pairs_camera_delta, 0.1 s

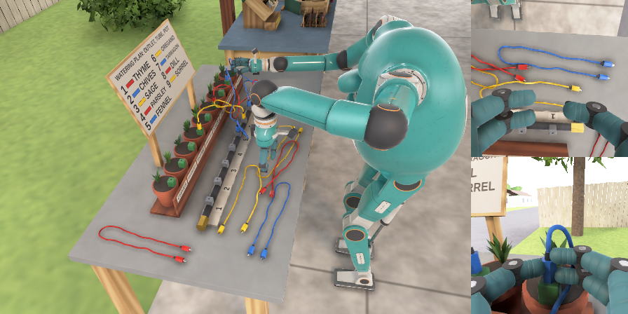R -21 -428 1739, -100 3 9, 5 -65 75, 6, tips 0 -12 129, 12 9 130, -12 12 131. L 94 19 1070, 9 75 65, -26 65 -72, 26, tips 0 22 130, 12 -21 131, -12 -21 131. Base. Camera 933, -8 -76 -65

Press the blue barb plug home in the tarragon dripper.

R: position x=+0 y=+4 z=+3 rotation rx=-0.4 ry=+0.5 rz=-0.2 grip=-6 thumb thumb_x=+0 thumb_y=+17 thumb_z=-12 index index_x=+0 index_y=-14 index_z=-8 middle middle_x=+0 middle_y=-17 middle_z=-10 | L: position x=-1 y=-2 z=-1 rotation rx=+0.0 ry=-0.1 rz=+0.1 grip=+1 thumb thumb_x=+0 thumb_y=+1 thumb_z=+0 index index_x=+0 index_y=+0 index_z=+0 middle middle_x=+0 middle_y=+0 middle_z=+0 | base forward=+0 left=+0 turn_left=+0.0
